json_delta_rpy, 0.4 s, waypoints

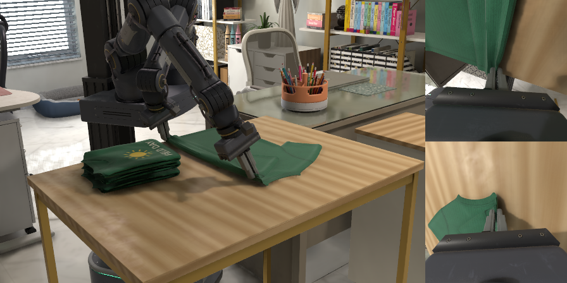R 572 -445 29, 35 19 -92, -47 -81 -35, 4. L 202 -231 28, -6 41 -91, -47 -82 -34, 4. Base. Camera 958 -1603 531, -37 87 -32, 92 38 -3

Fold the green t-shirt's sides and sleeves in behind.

{"right": {"position": {"x": 0.4, "y": 0.1, "z": -0.2}, "rotation": {"roll": 0.1, "pitch": 0.1, "yaw": 0.5}, "grip": 0.18}, "left": {"position": {"x": 0.1, "y": -0.6, "z": -0.5}, "rotation": {"roll": 0.1, "pitch": -0.5, "yaw": 0.0}, "grip": 0.17}, "base": {"forward": 0.1, "left": 0.2, "turn_left": 0.0}}
